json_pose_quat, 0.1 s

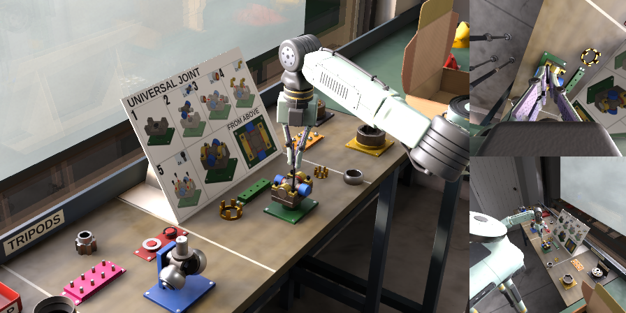R 617 102 168, 0 0 -100, 100 3 0, 4. Base. Camera 497 1368 876, 17 -86 -49, -98 -20 0
{"arm": {"position": [0.617, 0.102, 0.168], "rotation": [0.000, -0.698, -0.716, -0.002], "gripper": 0.004}, "base": [0.000, 0.000, 0.000]}

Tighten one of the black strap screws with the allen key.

{"arm": {"position": [0.619, 0.101, 0.168], "rotation": [0.000, -0.831, -0.556, -0.002], "gripper": 0.000}}
